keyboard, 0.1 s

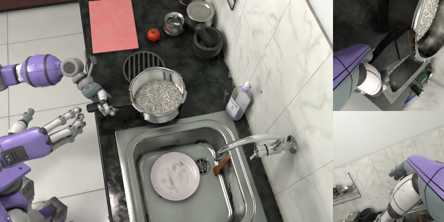R -217 634 298, 27 46 84, 95 -29 -15, 96, tips 15 -12 123, 21 106 124, 4 106 125, -13 107 122. L -151 1052 496, 48 -17 -86, -42 -91 -5, 0, tips 12 -60 110, 21 -46 95, 5 -41 64, -11 -35 62. Camera 1180, 3 90 44, 100 -4 0

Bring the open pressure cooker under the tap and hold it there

L> d2 r7 s4 middle 0 1 -1 ring 1 0 -1
